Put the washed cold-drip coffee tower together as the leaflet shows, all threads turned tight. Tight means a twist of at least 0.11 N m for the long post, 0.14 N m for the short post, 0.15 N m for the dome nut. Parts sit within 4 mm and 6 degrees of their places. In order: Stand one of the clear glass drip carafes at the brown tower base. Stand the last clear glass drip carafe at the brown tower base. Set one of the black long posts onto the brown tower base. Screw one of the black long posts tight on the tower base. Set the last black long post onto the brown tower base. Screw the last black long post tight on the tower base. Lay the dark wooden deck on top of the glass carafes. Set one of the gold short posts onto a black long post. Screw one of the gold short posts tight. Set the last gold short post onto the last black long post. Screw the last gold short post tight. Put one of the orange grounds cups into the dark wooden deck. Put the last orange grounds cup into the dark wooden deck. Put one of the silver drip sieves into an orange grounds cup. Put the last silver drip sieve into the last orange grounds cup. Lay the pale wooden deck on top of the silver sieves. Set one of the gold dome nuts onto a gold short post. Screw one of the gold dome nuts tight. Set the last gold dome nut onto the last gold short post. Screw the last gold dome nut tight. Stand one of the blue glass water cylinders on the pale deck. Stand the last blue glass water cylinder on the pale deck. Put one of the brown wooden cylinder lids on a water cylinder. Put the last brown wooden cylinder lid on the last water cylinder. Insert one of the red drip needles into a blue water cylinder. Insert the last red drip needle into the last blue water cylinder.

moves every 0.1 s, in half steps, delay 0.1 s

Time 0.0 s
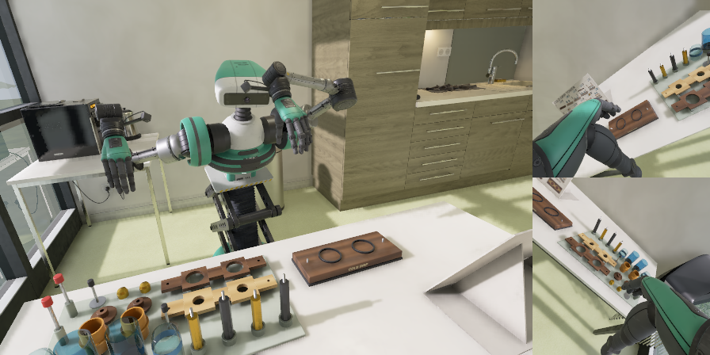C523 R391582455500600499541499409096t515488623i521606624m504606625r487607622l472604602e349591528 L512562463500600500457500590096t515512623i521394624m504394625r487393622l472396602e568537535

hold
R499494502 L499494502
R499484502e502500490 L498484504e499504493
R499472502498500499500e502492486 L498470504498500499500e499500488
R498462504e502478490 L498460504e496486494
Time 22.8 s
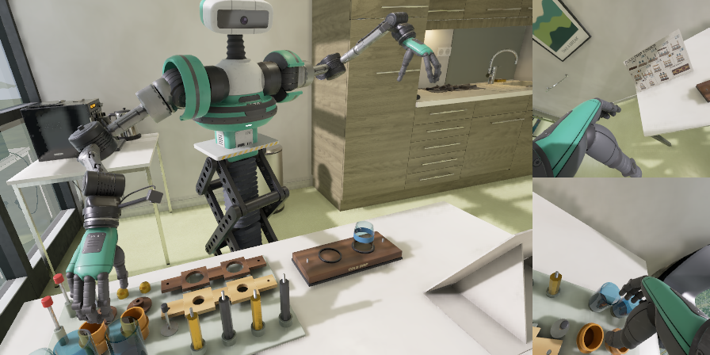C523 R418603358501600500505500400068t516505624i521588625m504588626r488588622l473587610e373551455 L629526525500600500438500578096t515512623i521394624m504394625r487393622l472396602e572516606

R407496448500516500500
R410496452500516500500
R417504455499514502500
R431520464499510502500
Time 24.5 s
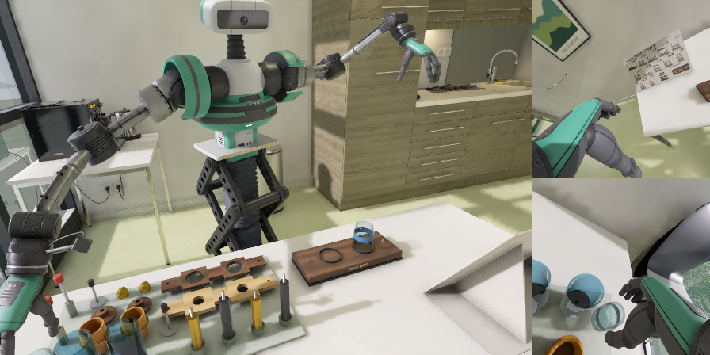C523 R389617342500600500489500401068t516505624i521588625m504588626r488588622l473587610e377550448 L629526525500600500438500578096t515512623i521394624m504394625r487393622l472396602e572516606

R500534500
R500534500
R500526500
R500520500
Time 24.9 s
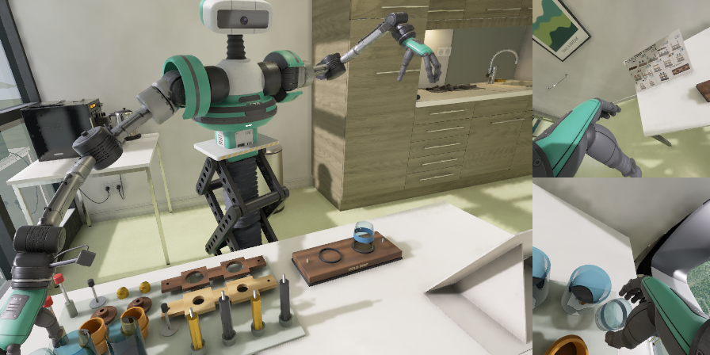C523 R389624342500600500489500401067t516505624i521587625m504588626r488588622l473587610e380553448 L629526525500600500438500578096t515512623i521394624m504394625r487393622l472396602e572516606

R500514500
hold
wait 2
Rt499504500i500495500m500495500r500496500l499500499
Rt499510500i500490500m500490500r500490500l499494499
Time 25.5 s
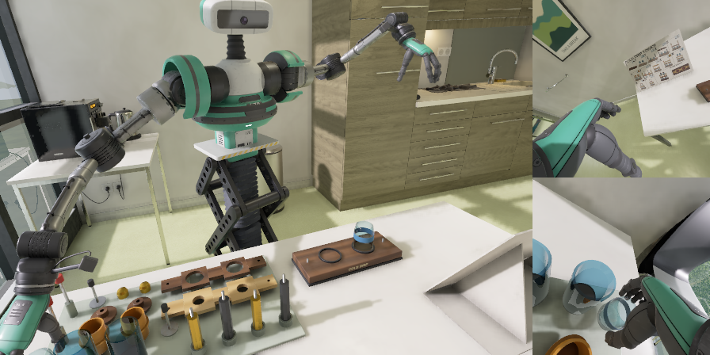C523 R389627342500600500489500401067t516505624i521587625m504588626r488588622l473587610e381555447 L629526525500600500438500578096t515512623i521394624m504394625r487393622l472396602e572516606

Rt500512500i500488500m500488500r500488500l499493499
Rt500510500i500495500m500495500r500495500l500494499
Rt500499500i500501500m500498500r500495500l500499499
Rt500504499i500498499m500499499r500496500l500496500
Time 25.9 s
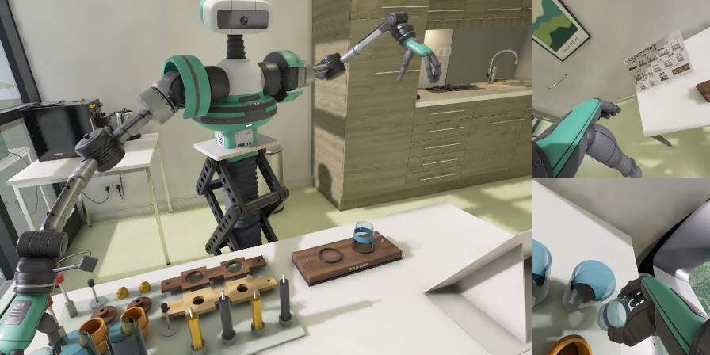C523 R389627342500600500489500401049t515514625i521578625m504579626r488578622l473579609e381555447 L629526525500600500438500578096t515512623i521394624m504394625r487393622l472396602e572516606

Rt501511499i500493500m500496499
Rt501517498i500490499m500495499
Rt501516498
Rt501517497i499489498m500492498r500497500l500497500
